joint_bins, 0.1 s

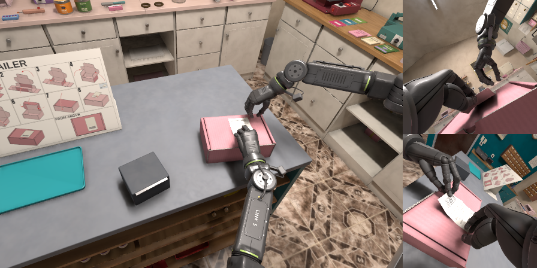R joints 68 53 -78 76 103 -52 -44, 588 -268 112, 0 0 -100, 56 83 0, 10, tips 13 28 104, 18 51 105, 3 51 105, -10 52 102, -23 53 91. L joints 25 0 -60 80 -69 -28 96, 542 -172 110, 68 -48 -56, -53 20 -82, 0, tips 13 -34 104, 17 -42 105, 4 -44 104, -11 -39 101, -23 -41 92. Torso joints 811. Base. Camera 254 295 685, 49 -45 -75, -63 -78 5

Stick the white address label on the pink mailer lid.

128 123 128 124 126 129 129 32 128 128 128 128 128 128 128 128 128 128 128 128 128 128 128 128 128 128 128 128 128 128 0 128 128 128 128 128 128 128 128 128 128 128 128 128 128 128 128 128 128 128
